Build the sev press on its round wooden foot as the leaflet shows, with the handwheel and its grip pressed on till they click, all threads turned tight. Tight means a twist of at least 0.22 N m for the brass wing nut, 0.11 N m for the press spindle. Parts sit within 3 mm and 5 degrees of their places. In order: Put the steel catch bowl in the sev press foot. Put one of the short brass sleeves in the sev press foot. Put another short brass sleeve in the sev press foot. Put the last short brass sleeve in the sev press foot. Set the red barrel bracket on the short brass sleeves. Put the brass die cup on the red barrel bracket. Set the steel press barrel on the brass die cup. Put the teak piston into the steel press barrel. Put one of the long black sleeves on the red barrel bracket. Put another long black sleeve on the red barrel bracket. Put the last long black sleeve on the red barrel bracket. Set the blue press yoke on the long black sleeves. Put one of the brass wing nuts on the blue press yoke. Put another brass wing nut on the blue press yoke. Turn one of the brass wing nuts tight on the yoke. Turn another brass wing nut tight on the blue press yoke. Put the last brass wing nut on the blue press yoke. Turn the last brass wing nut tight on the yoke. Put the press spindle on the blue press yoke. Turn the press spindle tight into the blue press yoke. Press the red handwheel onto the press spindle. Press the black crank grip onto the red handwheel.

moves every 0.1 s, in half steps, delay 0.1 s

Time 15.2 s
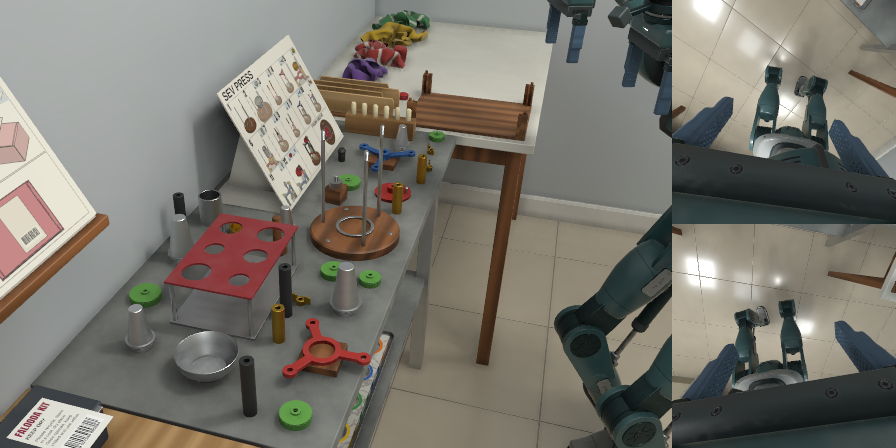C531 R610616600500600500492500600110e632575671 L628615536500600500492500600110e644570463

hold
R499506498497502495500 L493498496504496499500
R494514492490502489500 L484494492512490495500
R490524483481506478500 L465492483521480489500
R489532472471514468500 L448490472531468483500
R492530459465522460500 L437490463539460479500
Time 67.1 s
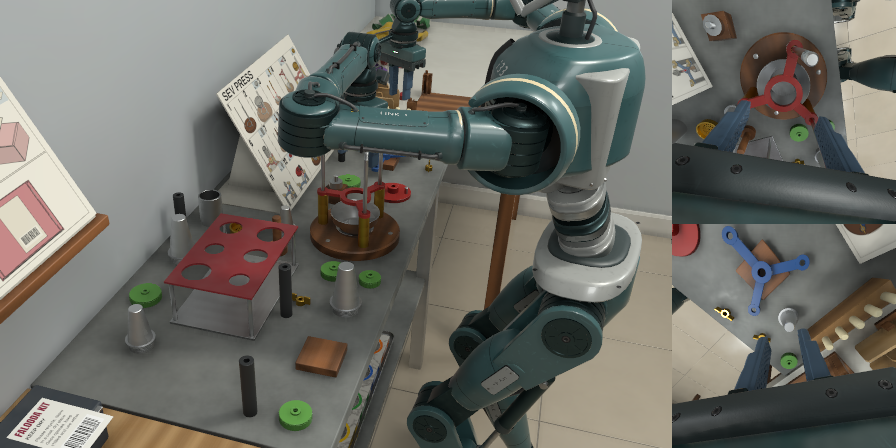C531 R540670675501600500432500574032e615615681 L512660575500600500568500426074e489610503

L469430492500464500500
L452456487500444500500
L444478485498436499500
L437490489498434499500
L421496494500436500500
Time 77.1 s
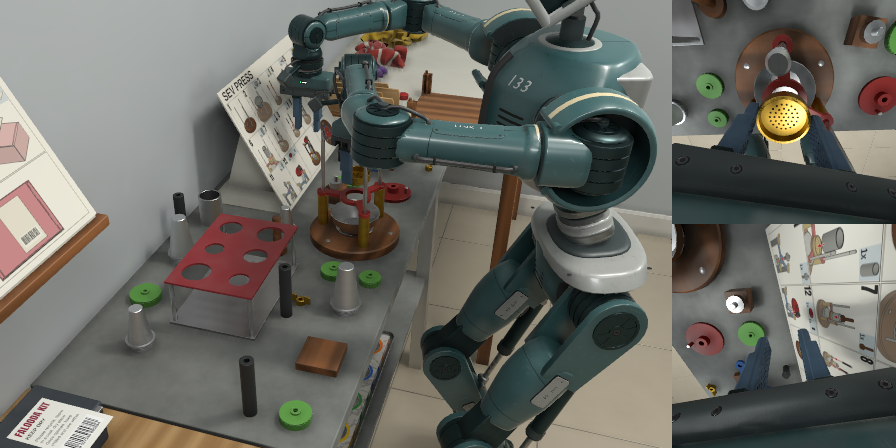C531 R484670626500600501405500530032e547616669 L511673575501600499555500584056e516616500

hold
hold
hold
L498506499
L496514499
L498518499501500502500
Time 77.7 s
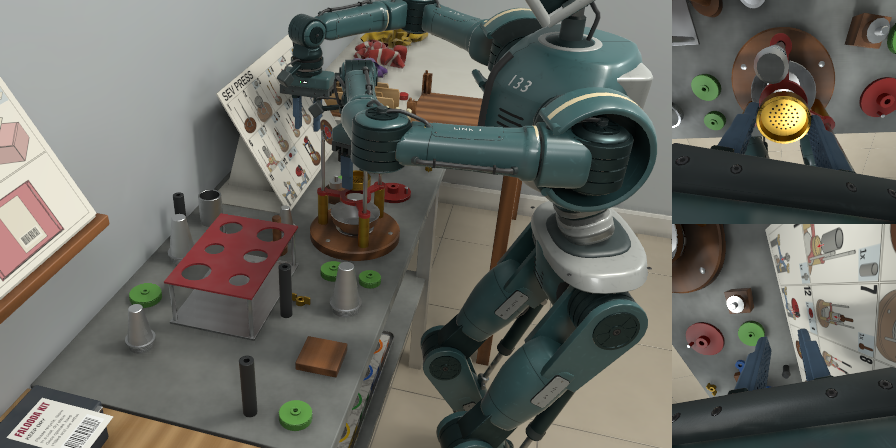C531 R484670626500600500405500530032e547616669 L511675575501600500555500584056e516617500

L498518499
L500516500
L500514500
L500512500
L500510500
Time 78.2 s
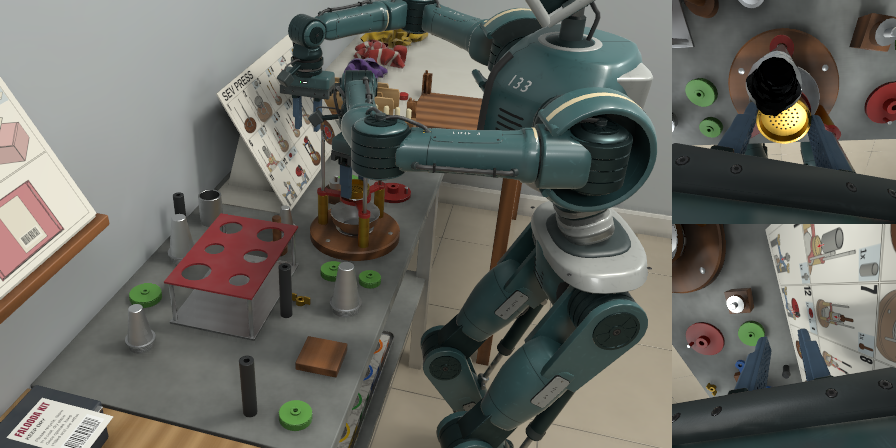C531 R484670626500600500405500530032e547616669 L511680575499600500555500584056e516620500

L500506500
hold
hold
R500488500500500500535 L500502500500500500511
R498470499500502500500
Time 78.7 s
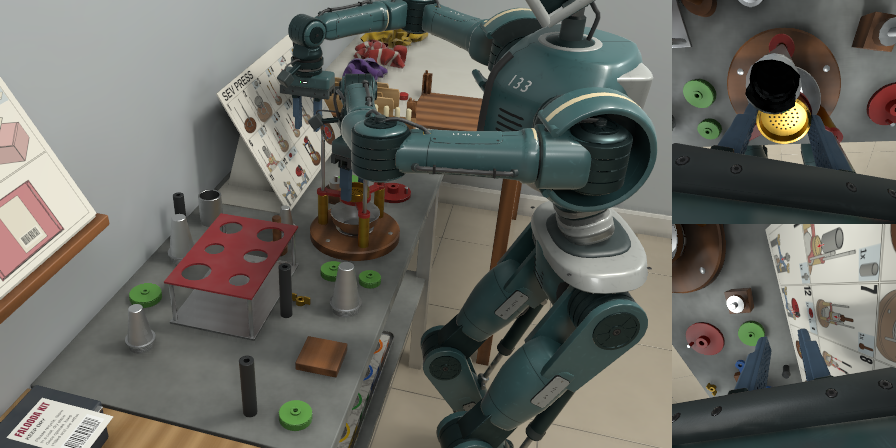C531 R485670626500600501405500530032e547616669 L511682575500600500555500584056e516621500

R488448491498512501500
R478432482496526501500 L500498500
R463434469493544502500e465474474 L498486499
R453450461493556504500e461476469 L498470499502500501476
R447462457492562506500e461482467 L500448500
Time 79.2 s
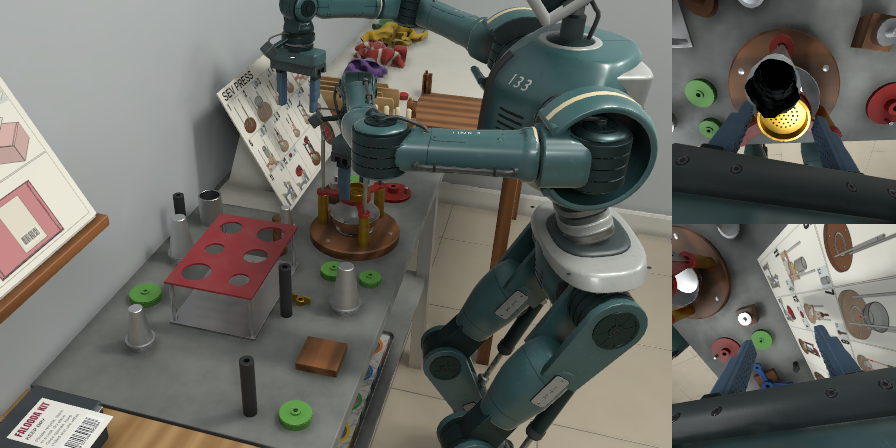C531 R478654621498600497416500554067e543611665 L511680575499600500555500584067e516620500

R443468458492564508500e462486465 L499432496
R442468460494564509500e466480464 L487434480
R445470458494564509500 L473452460
R443470458495564511500 L457476435
R442470460497564512500 L445496417
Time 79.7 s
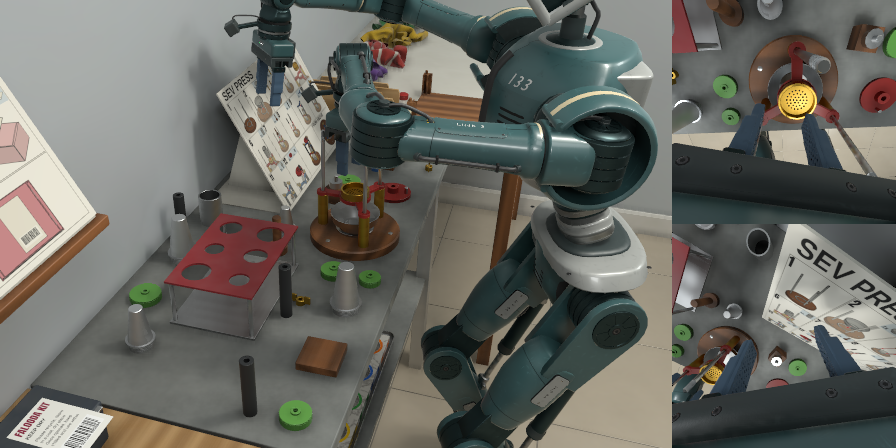C531 R463645609487599495462500592067e532606655 L507665568499600501555500584043e516612495

R444470460497564510500 L442506408498500499500
R444470462499564510500 L440506407
R446470463501564513500 L440504407e510496430
R446470463501562513500e468472427 L441504410
R445472465503562511500 L441504410
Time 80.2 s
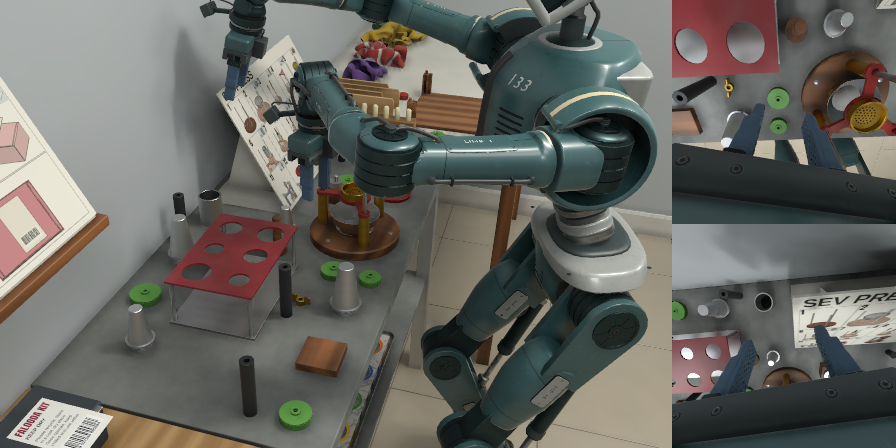C531 R447637599477597506522499598067e522601639 L490666543500600500555500584043e517613475

R447478465504564509500 L442506408
R451502466506560510500 L444506407
R454526469506554508500 L449504404
R470562480505536505500 L460504400
R486592490503518503500 L469504397
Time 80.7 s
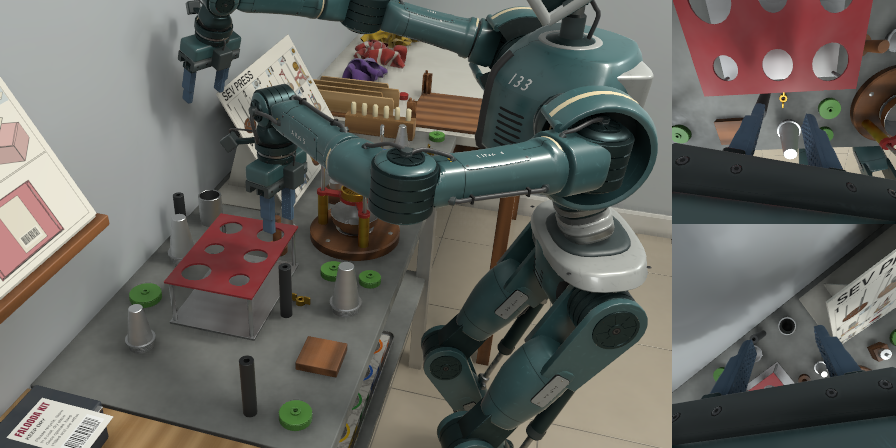C531 R434637590476594524570499571067e514598612 L475667517500600501555500584043e521614460

R494606498e493546511 L480504395e529498444
R498610501500502500500e496546515 L487504393498498499500e535496447
R500608500 L491504392e532500449
R500606500 L493504393e536500450
R502600501 L494504391
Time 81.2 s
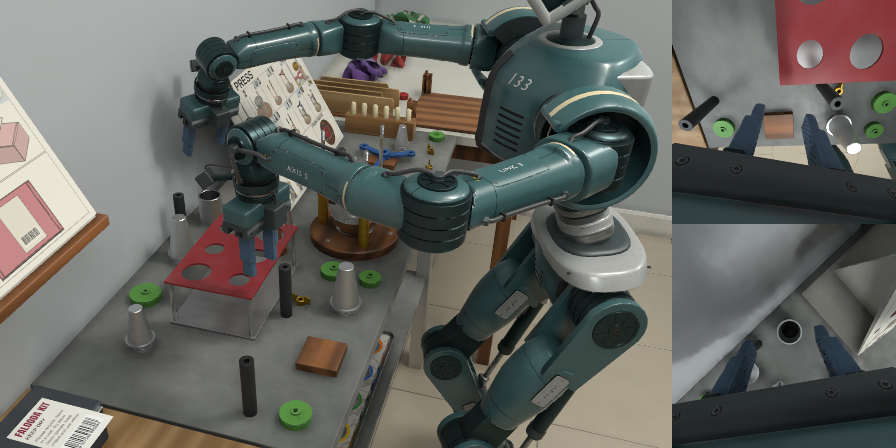C531 R433666589477594527574499567067e511611611 L470668488500600500554500584043e530615444

R502588501 L494504391
R500562500 L493504393
R500538500 L495506395
R500516500 L495512408
R500504500 L495520424
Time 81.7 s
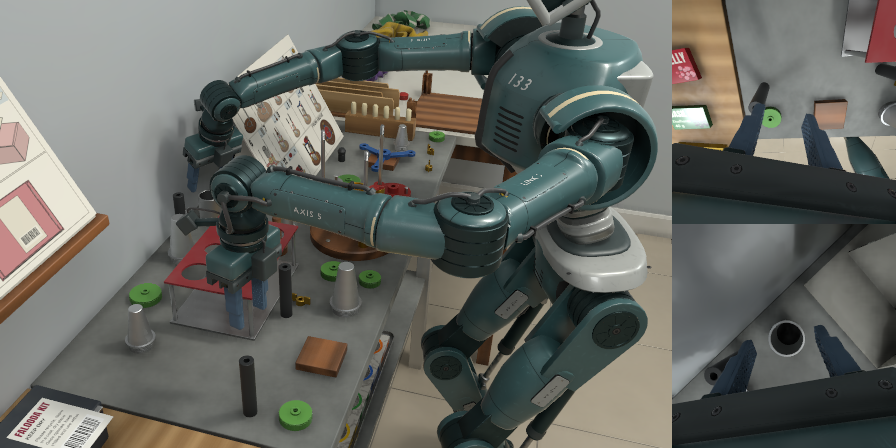C531 R433684589477594527574499568067e511622610 L469670458500600500554500584043e539616433

L497526456
L498528483
L499518498
hold
hold
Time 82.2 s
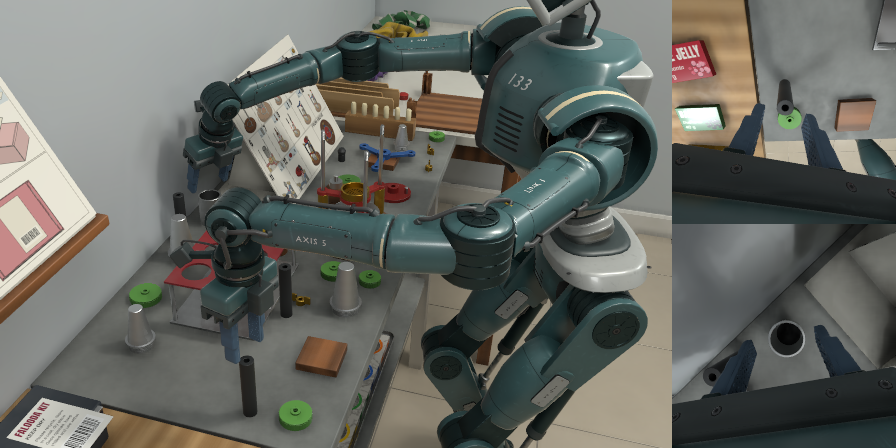C531 R433684589477594527574499568067e511622610 L468676450500600500554500584043e541619431

hold
hold
hold
L499498502
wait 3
R500514500
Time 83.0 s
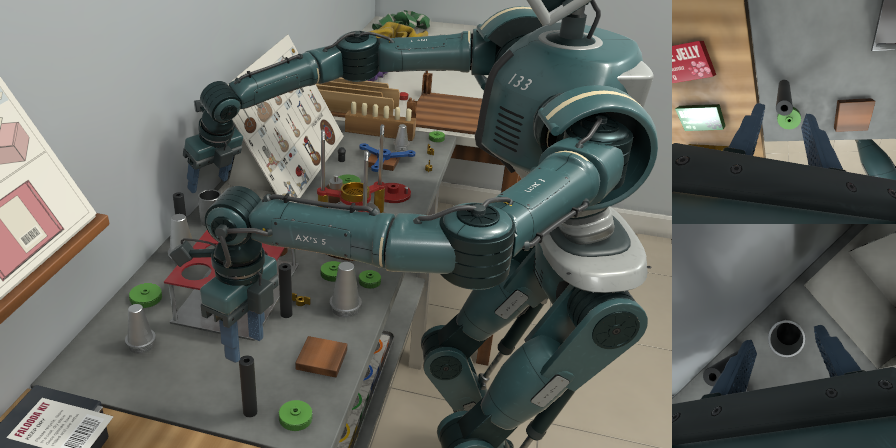C531 R433684589477594527574499568067e511622610 L468675450500600500554500584043e541619432

R500528500
R500538500
R500540500
R500532500
R500520500
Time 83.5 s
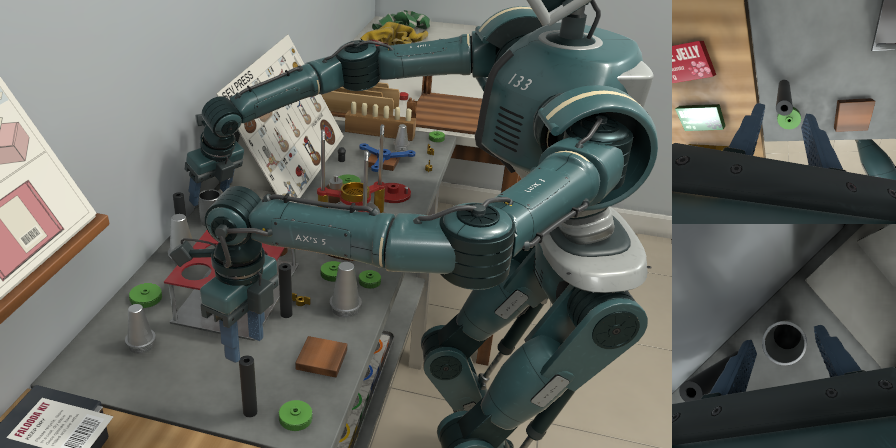C531 R433693590477594527574499568067e512627609 L468675450500600500554500584043e541619432

R500510500
hold
hold
R500500500499500502476
hold
